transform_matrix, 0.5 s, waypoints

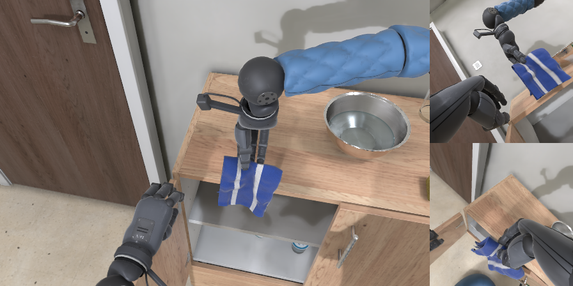R 529 -305 943, -17 40 -90, 36 -82 -44, 0, tips 16 46 120, 25 58 124, 6 58 124, -13 55 121. L 624 -186 873, 20 -72 -67, -18 64 -75, 15, tips 17 -31 124, 25 -62 125, 6 -63 124, -14 -63 121. Camera 339 95 1513, 36 -55 -75, -85 -52 -2
right matrix: 0.916 0.361 -0.173 0.529 0.400 -0.825 0.400 -0.305 0.002 -0.435 -0.900 0.943; gripper: 0.000; thumb: 0.016 0.046 0.120; index: 0.025 0.058 0.124; middle: 0.006 0.058 0.124; ring: -0.013 0.055 0.121
left matrix: -0.964 -0.179 0.196 0.624 -0.266 0.642 -0.719 -0.186 0.003 -0.745 -0.667 0.873; gripper: 0.015; thumb: 0.017 -0.031 0.124; index: 0.025 -0.062 0.125; middle: 0.006 -0.063 0.124; ring: -0.014 -0.063 0.121

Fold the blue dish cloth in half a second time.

right matrix: 0.730 0.665 -0.160 0.554 0.683 -0.699 0.213 -0.318 0.030 -0.264 -0.964 0.944; thumb: 0.021 0.067 0.109; index: 0.024 0.043 0.117; middle: 0.006 0.051 0.120
left matrix: -0.964 -0.179 0.196 0.624 -0.265 0.642 -0.719 -0.186 0.003 -0.745 -0.667 0.873; middle: 0.006 -0.062 0.124
